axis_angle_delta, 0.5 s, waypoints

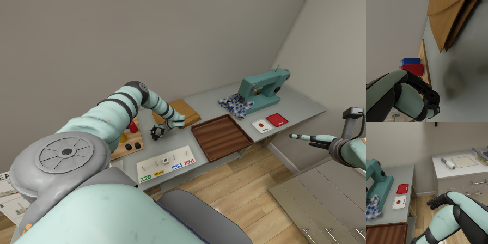R 470 -168 340, 45 59 -67, 49 -79 -36, 81, tips 13 -10 103, 18 89 104, 3 90 105. L 355 431 43, -59 11 -80, -5 -99 -10, 23, tips 13 -21 104, 18 -55 105, 4 -57 105. Base. Head 32 47. Camera 83 43 683, 55 36 -76, 53 -85 -2

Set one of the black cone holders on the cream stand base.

right position: 0.0 0.0 0.0
left position: 0.7 -4.6 3.7; rotation: 0.53 -0.63 0.57 32.8; gripper: 0.8; thumb: 0.2 -1.9 -0.6; index: -0.1 1.2 -0.4; middle: 0.0 0.6 -0.2
base: 0.0 0.0 0.0
